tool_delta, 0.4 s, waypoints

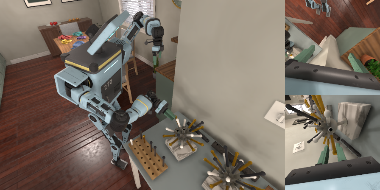R 159 752 656, 70 42 -58, -32 91 27, 24. L 87 525 1056, 0 100 0, 39 0 92, 110. Base. Camera 1742, -4 64 77, 100 6 0

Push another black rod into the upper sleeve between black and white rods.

R536496474479494506503 L500500501500500500500 B500500500
